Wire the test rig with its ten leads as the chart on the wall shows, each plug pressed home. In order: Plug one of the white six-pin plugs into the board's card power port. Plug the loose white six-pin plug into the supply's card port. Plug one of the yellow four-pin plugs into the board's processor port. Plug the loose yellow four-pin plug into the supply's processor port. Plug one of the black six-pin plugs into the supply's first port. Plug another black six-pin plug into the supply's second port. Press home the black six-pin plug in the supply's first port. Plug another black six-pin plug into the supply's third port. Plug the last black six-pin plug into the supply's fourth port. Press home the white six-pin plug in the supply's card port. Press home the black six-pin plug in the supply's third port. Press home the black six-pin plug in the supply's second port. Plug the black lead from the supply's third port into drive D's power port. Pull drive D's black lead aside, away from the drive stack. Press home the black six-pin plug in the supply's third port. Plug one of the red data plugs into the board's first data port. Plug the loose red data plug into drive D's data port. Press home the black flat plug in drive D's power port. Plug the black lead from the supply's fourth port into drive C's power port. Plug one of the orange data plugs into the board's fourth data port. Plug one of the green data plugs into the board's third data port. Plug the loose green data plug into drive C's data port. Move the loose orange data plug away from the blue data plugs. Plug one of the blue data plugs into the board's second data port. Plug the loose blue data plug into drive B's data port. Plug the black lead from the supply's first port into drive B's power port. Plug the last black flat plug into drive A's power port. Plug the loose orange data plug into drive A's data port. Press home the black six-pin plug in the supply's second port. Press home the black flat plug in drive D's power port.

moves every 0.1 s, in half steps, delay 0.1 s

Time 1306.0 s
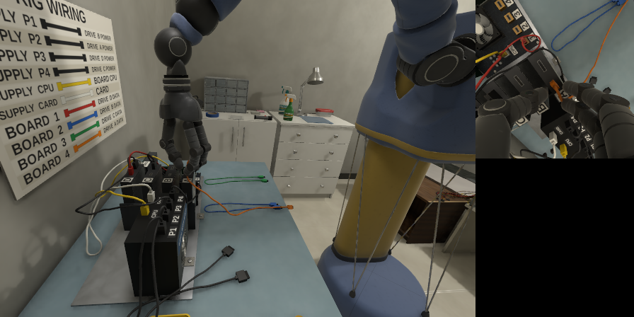C524 R467560378508600495586491450021t500478677i515521678m485521678e551399396

hold
Rm500499499
hold
R503496503
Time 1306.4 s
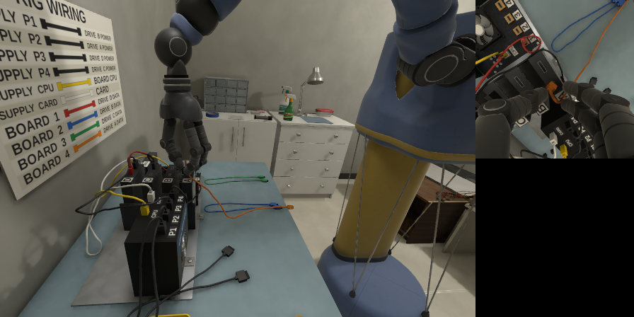C524 R467560378508600494586490450021t500478677i515521678m485521678e551399395

Rm500500501
hold
hold
hold
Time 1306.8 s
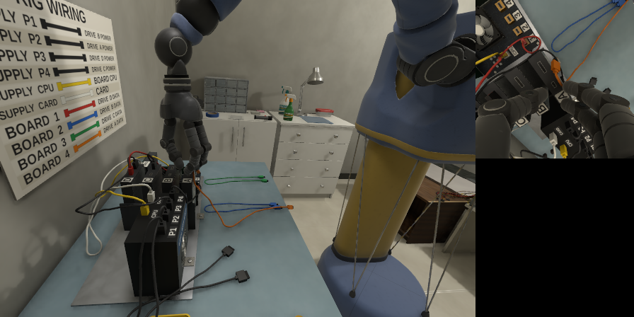C524 R467560378508600495586490450021t500478677i515521678m485521678e551399395

hold
hold
hold
hold
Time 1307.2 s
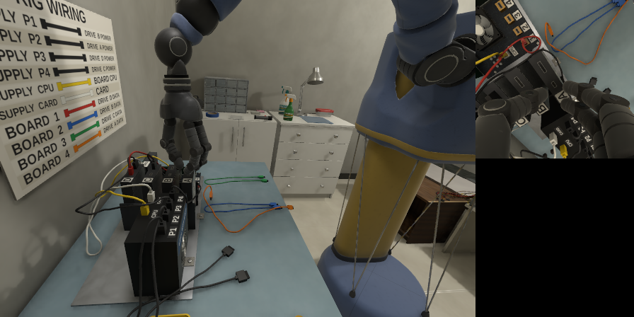C524 R467560378508600495586490450021t500478677i515521678m485521679e551399395

hold
hold
hold
hold
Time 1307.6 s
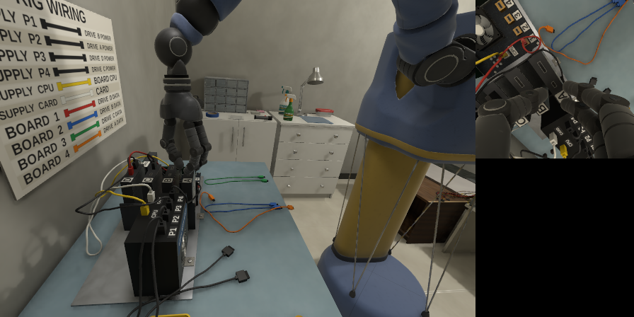C524 R467560378508600495586490450021t500478677i515521678m485521679e551399395

hold
hold
hold
hold
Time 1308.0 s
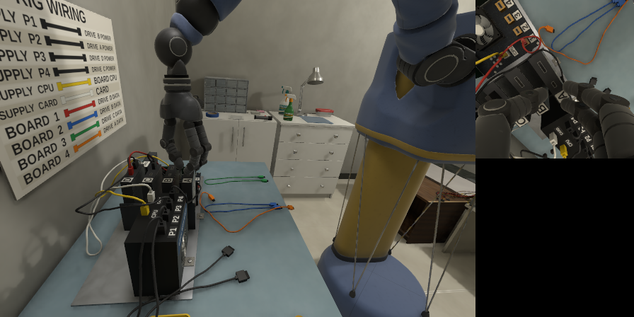C524 R467560378508600495586490450021t500478677i515521678m485521679e551399395

hold
hold
hold
hold
